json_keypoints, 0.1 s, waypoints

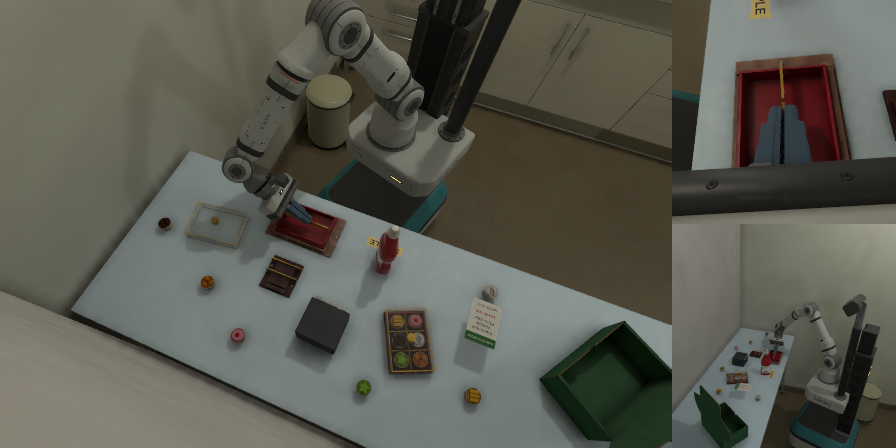R 515 40 745, -23 70 -67, 95 32 0, 1. Base. Camera 842 390 1618, -37 -28 -88, -65 76 3
{"arm": {"points": [542.7, -44.7, 825.8, 504.5, 36.2, 745.1, 524.6, 42.9, 745.1]}, "base": [0.0, 0.0, 0.000]}

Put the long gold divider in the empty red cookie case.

{"arm": {"points": [542.8, -44.2, 824.6, 505.0, 36.8, 743.9, 524.5, 43.3, 743.9]}, "base": [0.4, 0.0, 0.000]}
